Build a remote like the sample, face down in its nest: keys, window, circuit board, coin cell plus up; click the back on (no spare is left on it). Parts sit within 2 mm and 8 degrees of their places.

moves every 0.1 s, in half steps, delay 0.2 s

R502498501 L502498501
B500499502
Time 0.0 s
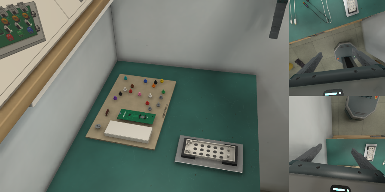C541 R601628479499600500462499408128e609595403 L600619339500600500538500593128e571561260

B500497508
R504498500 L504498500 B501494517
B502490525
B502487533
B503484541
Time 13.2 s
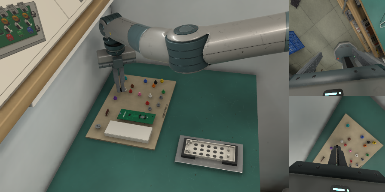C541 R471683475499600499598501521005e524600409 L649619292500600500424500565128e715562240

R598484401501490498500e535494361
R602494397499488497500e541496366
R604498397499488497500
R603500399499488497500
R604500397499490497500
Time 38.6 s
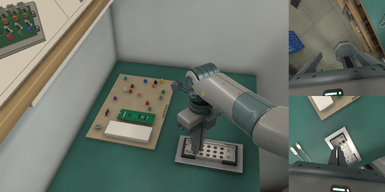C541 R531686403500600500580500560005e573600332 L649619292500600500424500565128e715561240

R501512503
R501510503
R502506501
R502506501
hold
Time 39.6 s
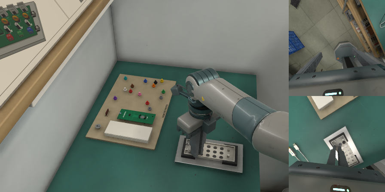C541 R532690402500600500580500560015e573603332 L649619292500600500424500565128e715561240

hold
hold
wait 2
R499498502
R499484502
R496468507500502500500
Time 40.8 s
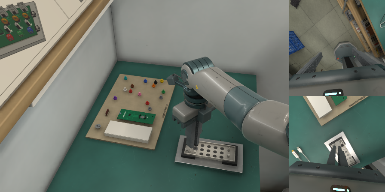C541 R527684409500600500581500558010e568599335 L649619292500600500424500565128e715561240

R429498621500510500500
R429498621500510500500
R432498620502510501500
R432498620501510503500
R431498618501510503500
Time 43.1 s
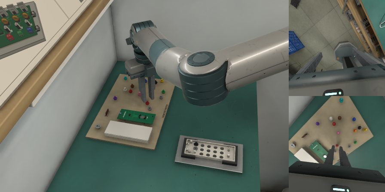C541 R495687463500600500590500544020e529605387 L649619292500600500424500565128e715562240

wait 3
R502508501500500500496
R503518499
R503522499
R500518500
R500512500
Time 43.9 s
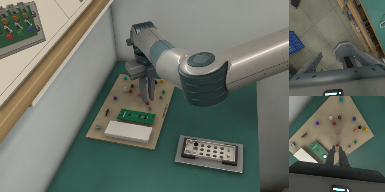C541 R495689463501600500590500544016e530606387 L649619292500600500424500565128e715562240

hold
R504502500
hold
hold
R502498501
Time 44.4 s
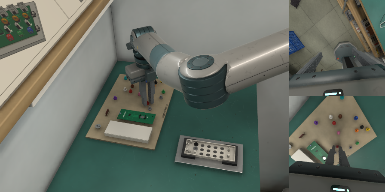C541 R495692463500600500590500544016e530608388 L649619292500600500424500565128e715562240

hold
R502498501499500502484
hold
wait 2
R502494501
R502480501
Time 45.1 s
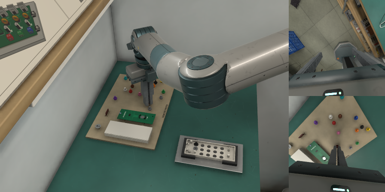C541 R495692463500600500590500544005e530607388 L649619292500600500424500565128e715562240

R506462496
R521442475
R543434450
R566448421
R581470404501500498500
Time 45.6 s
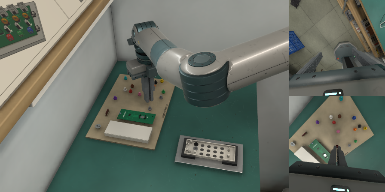C541 R498684460499600500590501544005e531602383 L649619292500600500424500565128e715562240

R588490394
R591498391
R592500389
R592500389
R592498389
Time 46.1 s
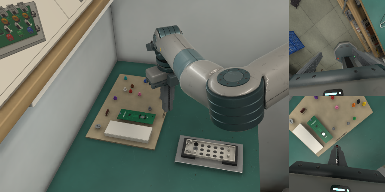C541 R513681440499600500590501544005e540599364 L649619292500600500424500565128e715562240

R591500391
R586504398
R577508411
R556516436
R535522461
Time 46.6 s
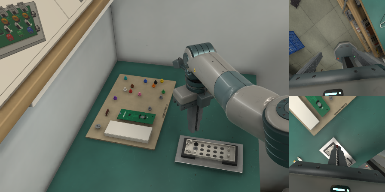C541 R534681414499600501590500544005e564598337 L649619292500600500424500565128e715562240

R517524484e520506486
R505520494e509508495
R503514499e503504499
R502508501e502506501
Re504504497
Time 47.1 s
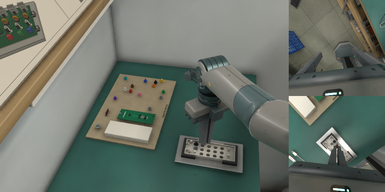C541 R538685409500600500590500544005e570599333 L649619292500600500424500565128e715562240

hold
hold
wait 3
R498500504
hold
hold
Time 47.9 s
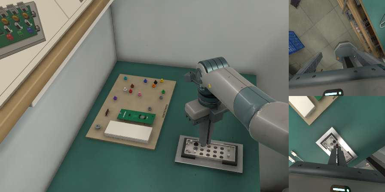C541 R538686409500600500590500544005e570600333 L649619292500600500424500565128e715562240

R501500503
hold
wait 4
R501504503
R500508504
R500512504
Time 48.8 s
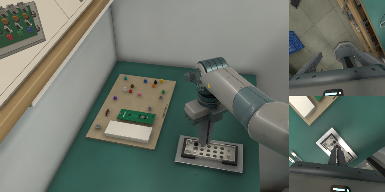C541 R538687409500600500590500544005e570600334 L649619292500600500424500565128e715562240

R501512503
R502512501
R502510501
R502508501
R501506503
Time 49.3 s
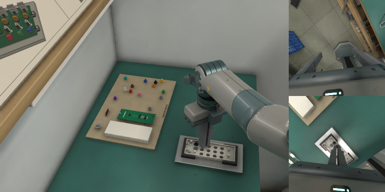C541 R538689410500600500590500544005e569602334 L649619292500600500424500565128e715562240

hold
hold
hold
R501500503500500500510
R501500503500500500505
hold
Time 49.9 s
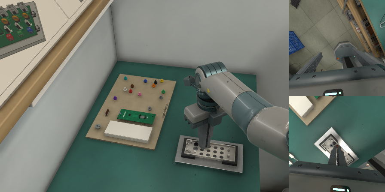C541 R538690410500600500590500544005e570603334 L649619292500600500424500565128e715562240

hold
R500490500
R499474502
R491462522
R477462560
R463472598
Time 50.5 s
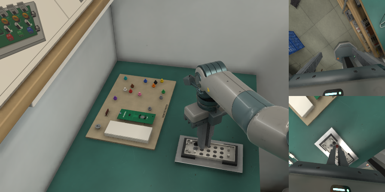C541 R538688410500600500590500544010e569601334 L649619292500600500424500565128e715562240

R453484622
R448494633500500500510
R447498634e400512613
R447498634
R448498633
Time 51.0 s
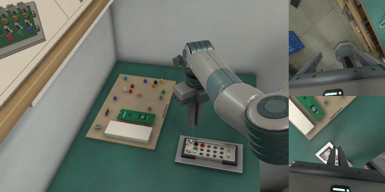C541 R529683432500600500590500544020e548603354 L649619292500600500424500565128e715562240

R448498633
R448498633
R451498627
R452502619
R462506600
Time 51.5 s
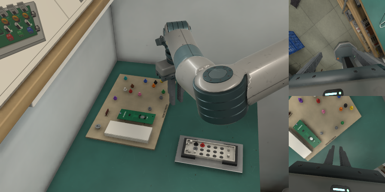C541 R517684460501600500590499544020e532605381 L649619292500600500424500565128e715562240

R474510572
R485512544
R492514521
R497512510
R500508504
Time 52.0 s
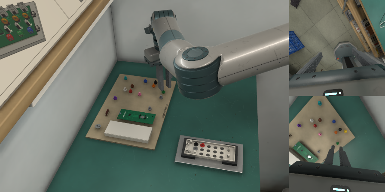C541 R510686478500600500590500544020e527607396 L649619292500600500424500565128e715562240

R501504503
hold
hold
hold
hold
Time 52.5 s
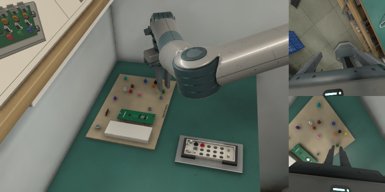C541 R510688479500600500590500544020e527608397 L649619292500600500424500565128e715562240

hold
R504496497
hold
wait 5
R504508500500500500496
R504518500
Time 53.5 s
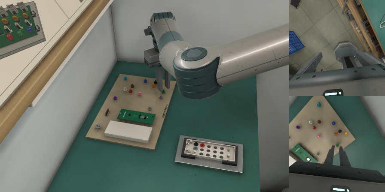C541 R510688478500600500590500544020e527608396 L649619292500600500424500565128e715562240

R504522502
R504518502
R504512502
hold
R502502501
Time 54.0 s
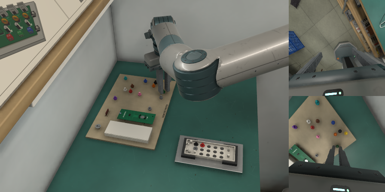C541 R510692478500600500590500544016e528610397 L649619292500600500424500565128e715562240

R502500501
hold
hold
hold
R503498499500500500484
hold
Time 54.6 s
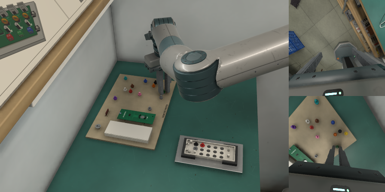C541 R510692479500600500590500544016e528610397 L649619292500600500424500565128e715562240

hold
hold
R502494501
R502480501
R504462496
R513444473
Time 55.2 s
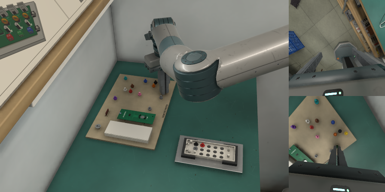C541 R510692478500600500590500544005e528610397 L649619292500600500424500565128e715562240

R523436444
R535450410
R544470388
R549488377498500499500
R549496373
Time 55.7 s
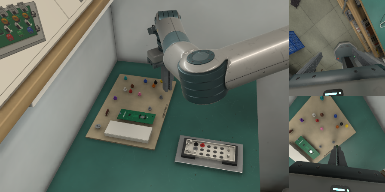C541 R514682468499600501590500544005e529604388 L649619292500600500424500565128e715562240

R549498373
R550498371
R550498371
R550498371
R552500372
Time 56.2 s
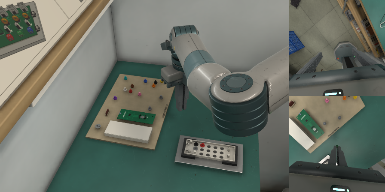C541 R524681440499600500590500544005e542601362 L649619292500600500424500565128e715562240

R550500375
R546504384
R539508399
R529516427
R519522458
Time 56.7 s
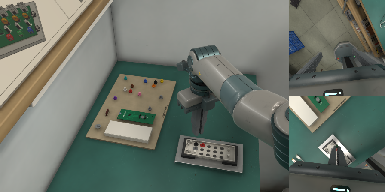C541 R535682411500600500590500544005e567598335 L649619292500600500424500565128e715562240

R509522482
R503518495
R500512500
R499508502
R501504503
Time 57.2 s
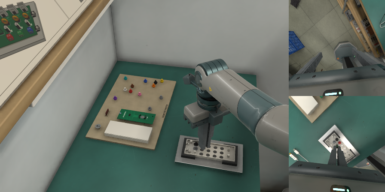C541 R537686405500600500590500544005e573600331 L649619292500600500424500565128e715562240

hold
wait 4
R500500504
hold
hold
hold
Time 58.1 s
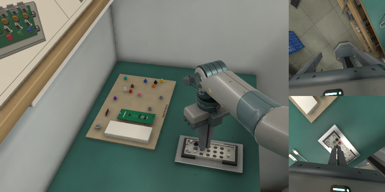C541 R537687406500600500590500544005e573601332 L649619292500600500424500565128e715562240

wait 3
R500504500
R500510500
R500514500
R499514502
R499512502
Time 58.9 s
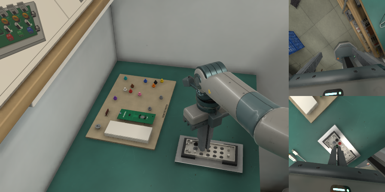C541 R537688406500600500590500544005e573602332 L649619292500600500424500565128e715562240

R499510502
R502508501
R502506501
R502504501
hold
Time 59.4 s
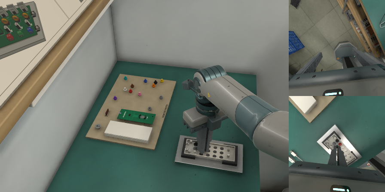C541 R537691405500600500590500544005e573604332 L649619292500600500424500565128e715562240

hold
hold
R501500503500500500510
R501500503500500500505
hold
hold
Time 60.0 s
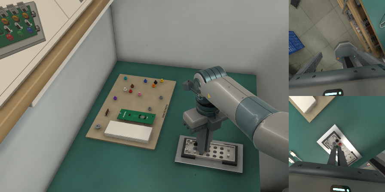C541 R537691405500600500590500544014e573604332 L649619292500600500424500565128e715562240

R502490501
R502476501
R491462518
R478458549
R462464582
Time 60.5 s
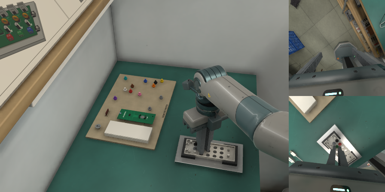C541 R537690406500600500590500544010e573603332 L649619292500600500424500565128e715562240

R451480605e402498577
R444490617e398508590
R444498622e400510598
R444498622502500501510
R443498621
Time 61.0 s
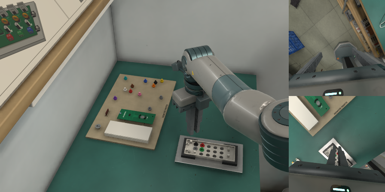C541 R529683421500600500590500544010e557601344 L649619292500600500424500565128e715562240

R443498621
R444498622
R444498622
R445498620499500502500
R443496619
